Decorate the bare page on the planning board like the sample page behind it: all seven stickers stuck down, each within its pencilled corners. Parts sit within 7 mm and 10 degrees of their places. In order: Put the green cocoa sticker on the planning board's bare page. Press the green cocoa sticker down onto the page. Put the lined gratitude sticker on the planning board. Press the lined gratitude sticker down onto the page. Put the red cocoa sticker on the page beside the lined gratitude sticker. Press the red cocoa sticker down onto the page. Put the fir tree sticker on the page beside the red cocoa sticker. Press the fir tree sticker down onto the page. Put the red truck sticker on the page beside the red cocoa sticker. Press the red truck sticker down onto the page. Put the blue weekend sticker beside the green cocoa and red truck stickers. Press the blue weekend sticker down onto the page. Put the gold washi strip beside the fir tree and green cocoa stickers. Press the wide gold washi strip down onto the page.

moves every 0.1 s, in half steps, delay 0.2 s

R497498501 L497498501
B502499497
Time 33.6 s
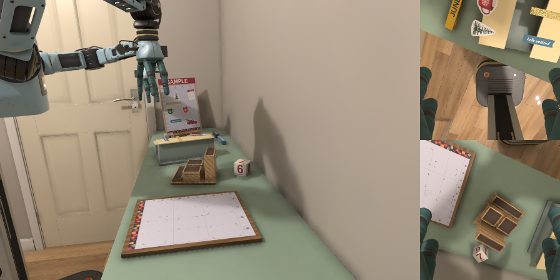C515 R458512443500600500449500586112t519434631i519566631m481566631r481434631e425450374 L432526537500600500551500414112t519566631i519434631m481434631r481566631e362481568

B506497488
R498500499 L498500499 B512495476
B517492464
B523488453
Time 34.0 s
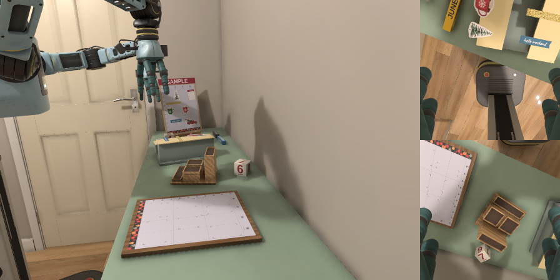C515 R459511440500600500452500588112t519434631i519566631m481566631r481434631e425450372 L436526535500600500548500412112t519566631i519434631m481434631r481566631e368481567

B528485443
B532483435
B535482428
B537480422
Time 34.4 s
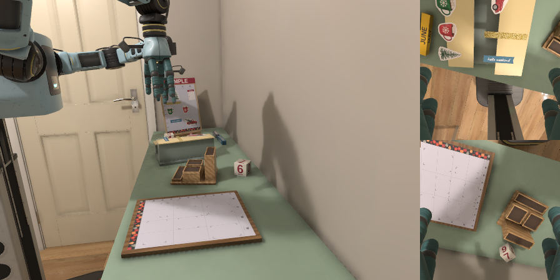C515 R469512421500600500466500594112t519434631i519566631m481566631r481434631e424450359 L460526519500600500534500406112t519566631i519434631m481434631r481566631e397481561

B539479418
B540478417
B540478418
B538479421
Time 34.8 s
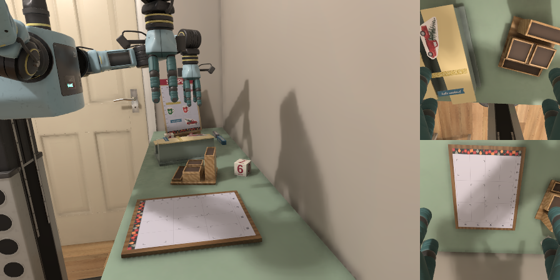C515 R476512392500600500489500599112t519434631i519566631m481566631r481434631e418451341 L490526488500600500512500401112t519566631i519434631m481434631r481566631e438481544

B536480425
B533482430
B530485438
B525487447
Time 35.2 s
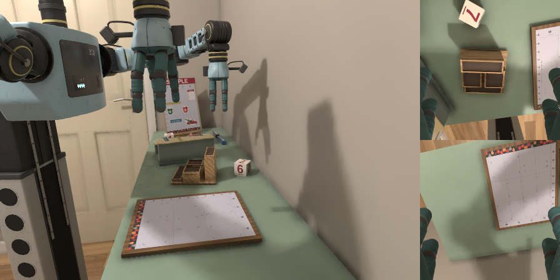C515 R476512362500600500510500599112t519434631i519566631m481566631r481434631e408451326 L511526453500600500490500401112t519566631i519434631m481434631r481566631e473481520

B520490458
B515492469
B509496482
hold
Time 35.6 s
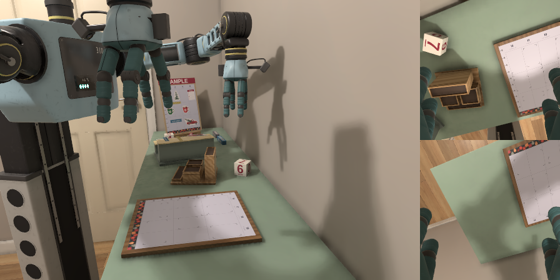C515 R473512345500600500523500597112t519434631i519566631m481566631r481434631e401451318 L520526431500600500477500403112t519566631i519434631m481434631r481566631e490481502

hold
hold
hold
hold
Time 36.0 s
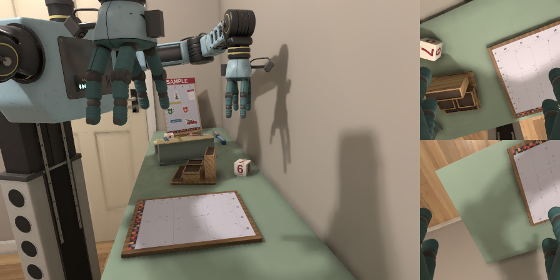C515 R473511345500600500524500597112t519434631i519566631m481566631r481434631e401450318 L520526430500600500476500403112t519566631i519434631m481434631r481566631e491481501

L493500519t500498500i500502500m500502500r500497500
L483500545499498502500t500488500i500512500m500512500r500488500
L469500583496496503500t500488500i500512500m500512500r500488500
L460502610494494504500t500489500i500511500m500511500r500489500
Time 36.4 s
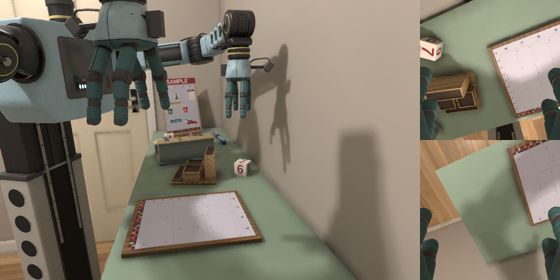C515 R473512344500600500524500597112t519434631i519566631m481566631r481434631e401450318 L519526432500600500476500403109t519562631i519437631m481437631r481562631e491481503

L453504628491492505500t500489500i500511500m500511500r500489500
L452506635488490507500t500489500i500511500m500511500r500489500
L451508636487488509500t500489500i500511500m500511500r500489500
L450510638484488510500t500489500i500511500m500511500r500489500
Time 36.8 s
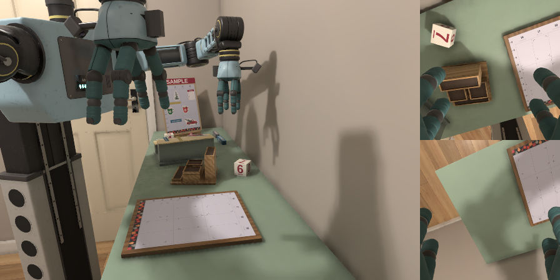C515 R473512344500600500524500597112t519434631i519566631m481566631r481434631e401451318 L513527451498600495480495402079t519547631i519452632m481452632r481548631e484484523

L449510637484486510500t500491500i500511500m500511500r500489500
L449512637481486511500t500496500i500504500m500504500r500496500
L449512637480486510500t500497500i500505500m500505500r500495500
L449514637480486510500t500497499i500504499m500504499r500496499
